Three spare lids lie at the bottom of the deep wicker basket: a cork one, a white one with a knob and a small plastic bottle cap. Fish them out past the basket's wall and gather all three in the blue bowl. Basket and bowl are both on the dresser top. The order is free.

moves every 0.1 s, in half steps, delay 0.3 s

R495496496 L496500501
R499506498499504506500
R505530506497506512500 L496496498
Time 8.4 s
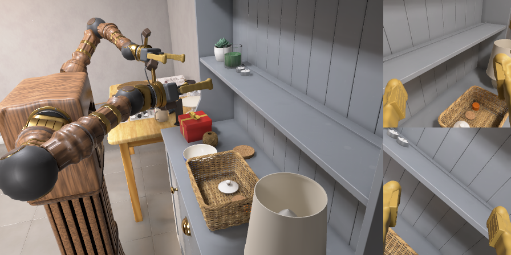C527 R499567455580508560559470425100e419566353 L480562518584508446449479417100e381539602

R512558516495510524500
R518580524494512529500
R522590529493516535500
R520596530492516536500
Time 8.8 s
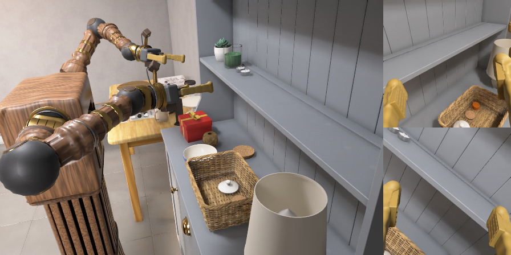C527 R501572457581514557558473424100e421562355 L479562518584507446449479417100e381540602

R520596530491516539500
R520596530491516539500
R518596531491516539500
R518596531492516536460
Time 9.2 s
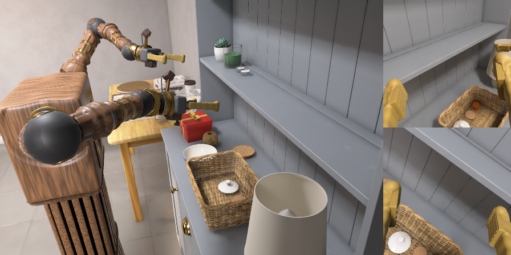C527 R505589462581534548556482419100e431553366 L480562518584507446449479417100e381540602

R518596531492516536460
R517596530492516536460
R517598530491514539460
R516600531491514539477
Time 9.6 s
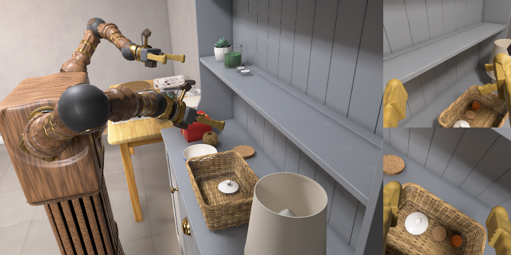C527 R509605468576552539552489415092e439548376 L480562518584508446449479417100e381540602

R517602530492514536500
R517606530494514532500
R516604525495512526500
R513596518497508520500
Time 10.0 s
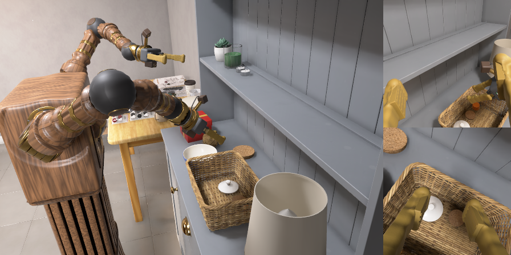C527 R513623473564571529545496411040e449546392 L480562518584508446449479417100e381540602

R510580510497504512500
R505560504
R501538502
hold
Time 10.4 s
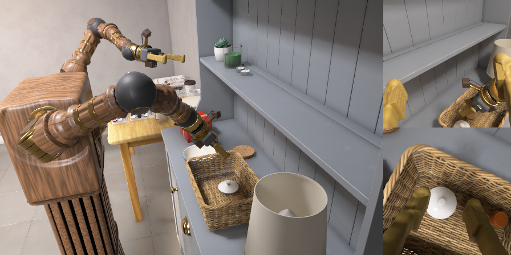C527 R517643478553582522539500408040e459554408 L480562518584508446449479417100e381540602

R496506498
hold
hold
hold
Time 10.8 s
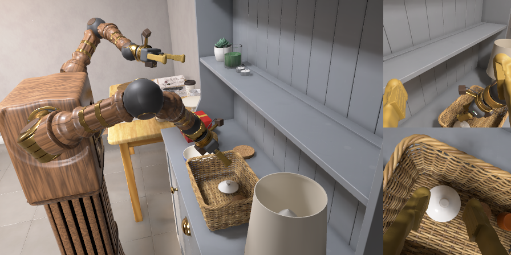C527 R518648479552582522539500408040e461557410 L480562518584508446449479417100e381540602

hold
R490500497
R490498497
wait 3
R496524495
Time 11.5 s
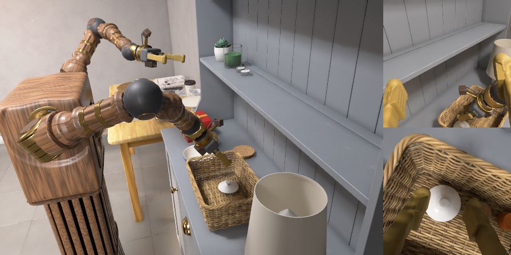C527 R518648479553582522539500408040e461557409 L480562518584507446449479417100e381540602

R500548493498502501500
R501572492
R504580492
R505578494
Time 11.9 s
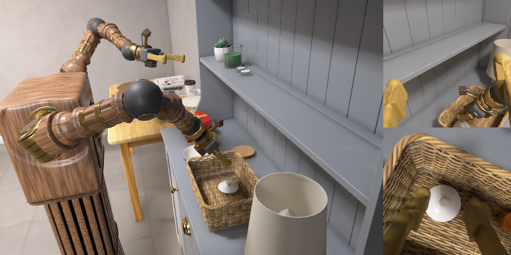C527 R518651478553582522539500408040e462559410 L479562518584507446449479417100e381540602

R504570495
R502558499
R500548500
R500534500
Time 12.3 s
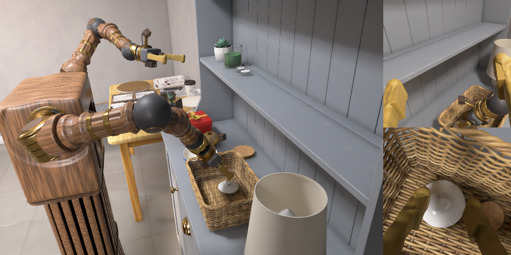C527 R520665478552583521538500408040e465569412 L480562518584508446449479417100e381540602

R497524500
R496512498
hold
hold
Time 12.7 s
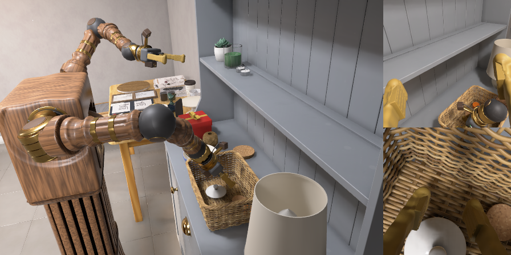C527 R521672478552583521538500408040e466574413 L480562518584508446449479417100e381540602

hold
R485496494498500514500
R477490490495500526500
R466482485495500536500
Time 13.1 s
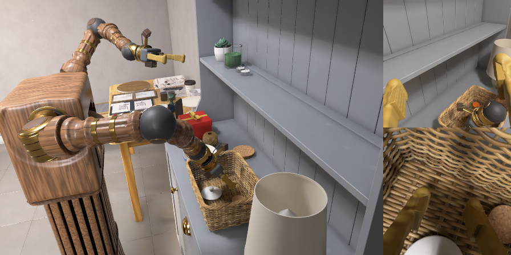C527 R521673478552582521538500408040e467575414 L480562518584507446449479417100e381540602

R452484483494500539500
R439490475495500541500
R430498473494498539500
R432504473495498536500
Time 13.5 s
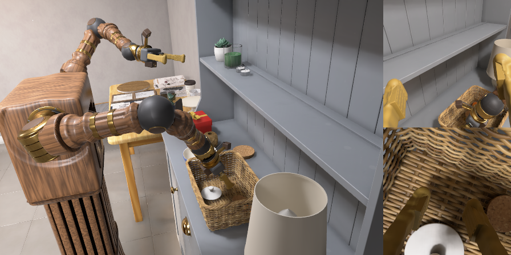C527 R518671477539590519538503408040e466570416 L480562518584507446449479417100e381540602

R440508477496498531500
R458514484497500522500
R474516489497500512500
R485512494
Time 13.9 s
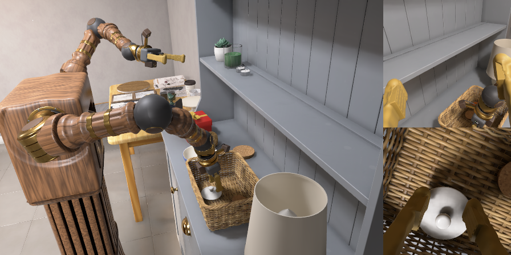C527 R507671472515598516537510408040e465568411 L480562518584507446449479417100e381540602

hold
hold
hold
R496500498500500500460
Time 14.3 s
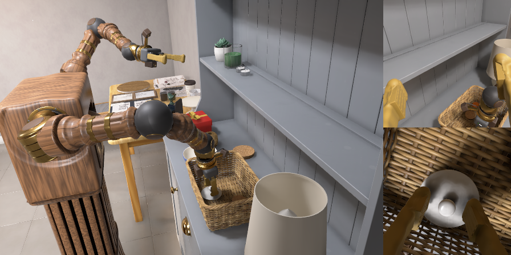C527 R504673470509598515536511407040e465570410 L480562518584508446449479417100e381540602

hold
hold
hold
hold
hold
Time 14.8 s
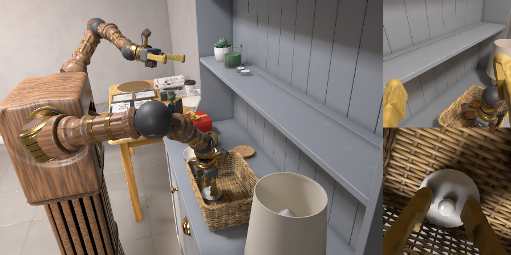C527 R504674470509598515536511407029e465571410 L480562518584507446449479417100e381540602

R494492499
R494466499
R495434496
R494400495
R491382494
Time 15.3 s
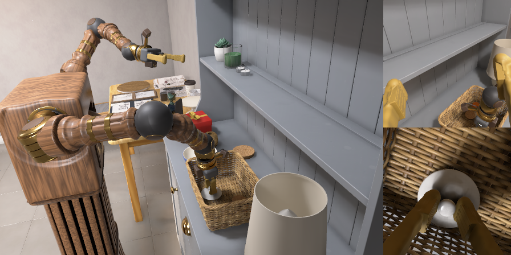C527 R504673470509598515536511407019e465570409 L480562518584508446449479417100e381540602

R491372504498498501500
R488376521498496501500
R485400556498492501500
R481432592500488500500
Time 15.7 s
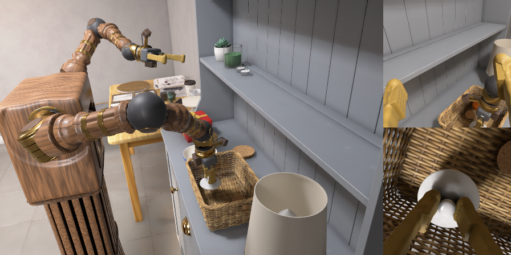C527 R503656470509598515536511407019e460559404 L480562518584507446449479417100e381540602

R477464617500484500500
R476486628500484500500
R477496630500484500500
R476500628500484497500
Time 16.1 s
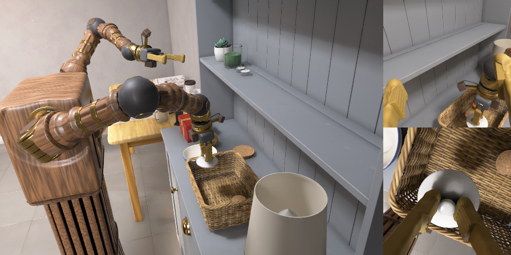C527 R502640478508599515540511409019e459554408 L479562517584507446449479417100e381540602

R477510627502484499500
R475524621502484499500
R480548597502488499500
R485566566502492499500
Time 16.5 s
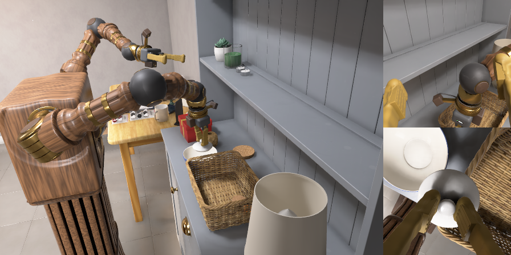C527 R498639501506599515549510413019e462555427 L480562518584508446449479417100e381540602

R491570534
R494558512500498497500
R497534502
R496514498
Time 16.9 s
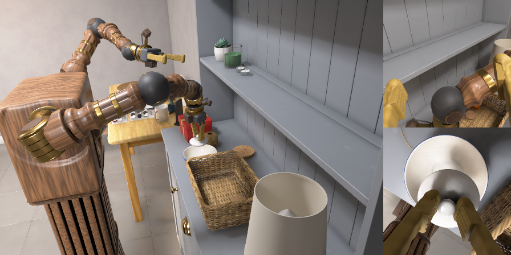C527 R495646520504599515556510418019e462564445 L480562518584508446449479417100e381540602

R496502498502500499500
hold
hold
hold
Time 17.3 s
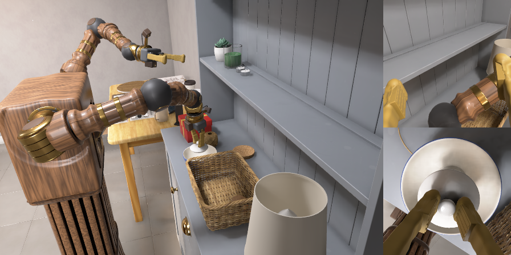C527 R494654522505599516557510418019e462568448 L480562518584508446449479417100e381540602

hold
R496520498
R498546497
R498564497
R496566498
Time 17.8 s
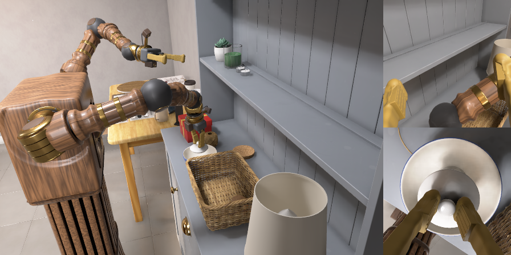C527 R494654522505599516557511418019e463569447 L480562518584507446449479417100e381540602

R494558499500500497500
R494550499
R496536498
R496524498
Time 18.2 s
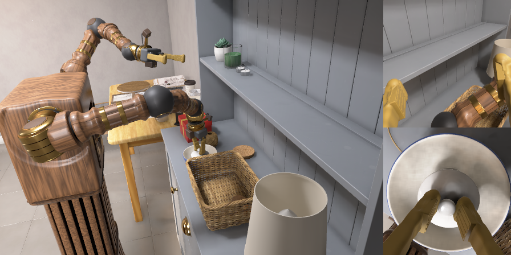C527 R495666522505599516557511418019e463576450 L480562518584508446449479417100e381540602

R496512498
hold
hold
hold
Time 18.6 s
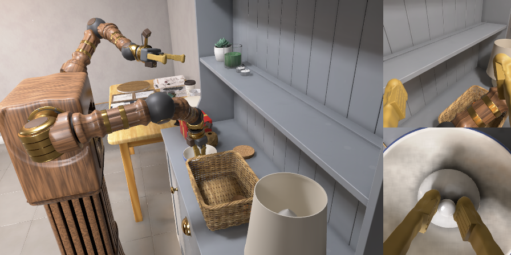C527 R495673522505599516557510418019e463580451 L480562518584508446449479417100e381540602

hold
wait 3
R496496498500500500512
hold
hold
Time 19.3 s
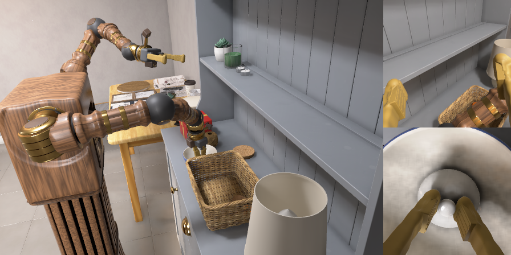C527 R495673522506599516557510418019e463580451 L480562518584507446449479417100e381540602

R494498499
R494482499e495512516
R493456498e496494508
R496422495e497476500
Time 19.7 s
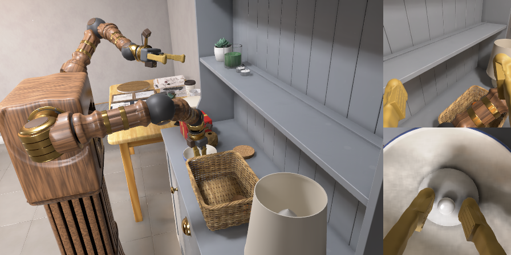C527 R495673522505599516557510418031e463581451 L480562518584507446449479417100e381540602

R497396492499502498500e497466490
R503388478499508496517
R511392457498518491500
R521412437497528490500
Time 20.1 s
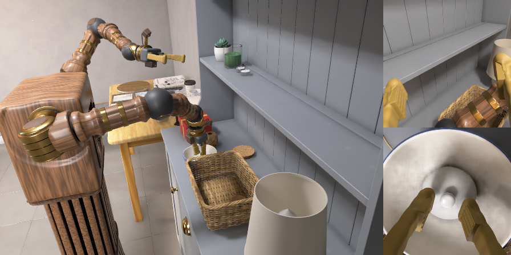C527 R495667522505598516557510418031e463575450 L480562518584507446449479417100e381540602

R527440422495536486500
R532466416496538485500
R533484413495540484500
R534492415495540484500
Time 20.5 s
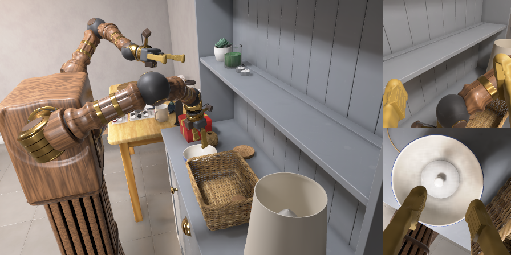C527 R497648516511598515549508413048e461561442 L479562518584507446449479417100e381540602

R531494414495540484500
R531496414495538484500
R531496414495538484500
R533496413495540484500
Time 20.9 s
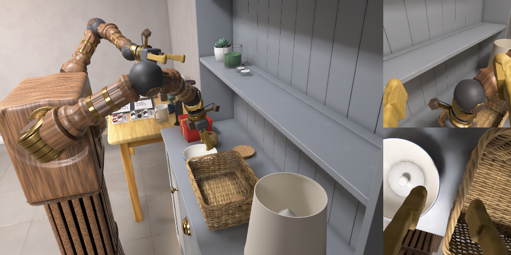C527 R505644499525597508524502403048e458550434 L480562518584507446449479417100e381540602

R533496413495540484500
R531496414495540484500
R531496414494540482500e506510508
R530496413494540482500e507514510
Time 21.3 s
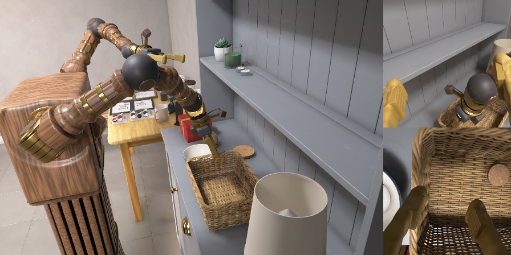C527 R511643485534594500503499400048e457546431 L480562518584507446449479417100e381540602

R531496414495538484500e510518510
R531496414495538484500e515524506
R531498414495540484500
R529504416495538484500
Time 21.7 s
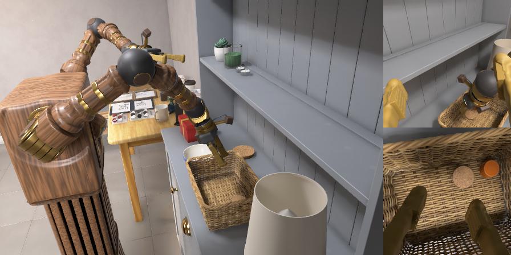C527 R517643470542590487477497403048e455543430 L480562518584507446449479417100e381540602

R527512422496534485500
R522522436496526488500
R517528455498518491500
R508526474498510494500
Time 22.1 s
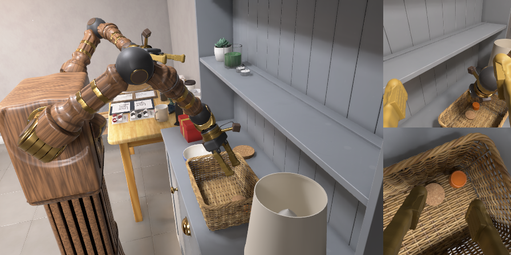C527 R524643455546585475454498411048e454542430 L480562518584507446449479417100e381540602

R502514489
hold
hold
hold
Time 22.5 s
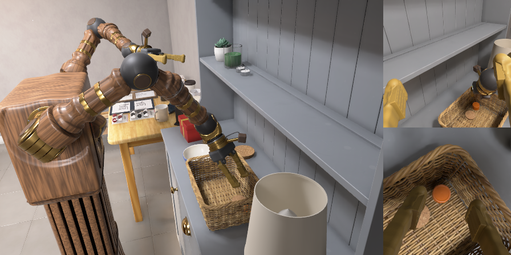C527 R528648445547582467443500418048e457547430 L480562518584508446449479417100e381540602

hold
R499522498500496500500
R502548496500490500504
R507574492500486500500
R508584491500486500500
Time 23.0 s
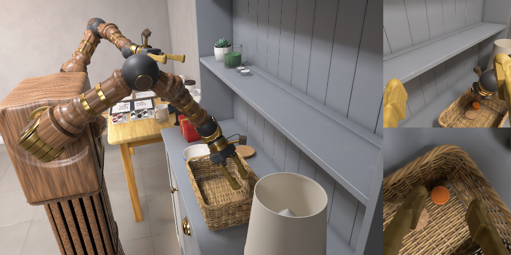C527 R528649445547582467443500418048e457547431 L480562518584507446449479417100e381540602

R508584491499488498500
R507574492499492498500
R502562493
R501550492
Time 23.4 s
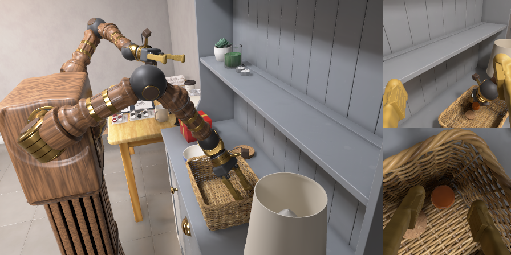C527 R531664444549582471450500414052e462557432 L480562518584508446449479417100e381540602

R501536494
R499524496
hold
hold
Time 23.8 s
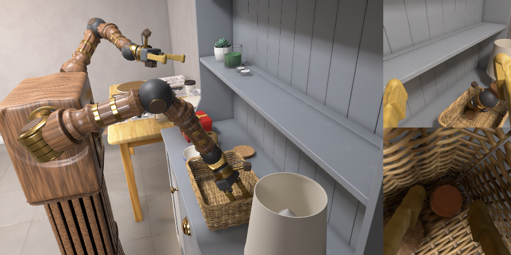C527 R532673443550582471451499413052e464564433 L480562518584508446449479417100e381540602

hold
R492498499500500500460
R493498500500500500460
R494498499500500500460
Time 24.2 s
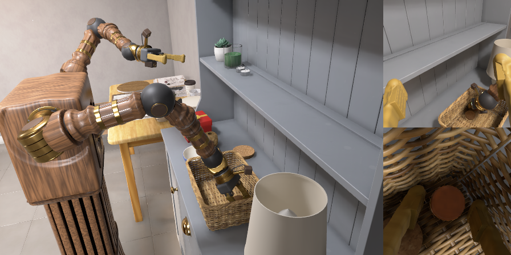C527 R533676443550582472451500413052e465567434 L480562518584508446449479417100e381540602

R494498499500500500490
R493494498500500500490
R488470501500500497490
R484440505
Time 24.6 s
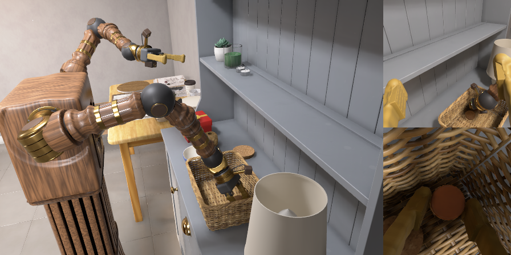C527 R533676443549582472451499413038e465567434 L480562518584507446449479417100e381540602

R476408508
R473388510e479440488
R469380516500498503500e473436488
R465382526500494503500
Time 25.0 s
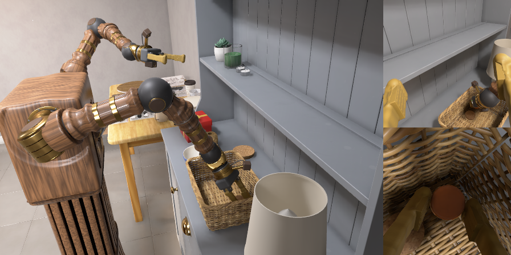C527 R531667444551582472451500413038e463559432 L480562518584507446449479417100e381540602

R455400551500484503500
R446422575499474506500
R441454594499466506500
R438478604500460507500
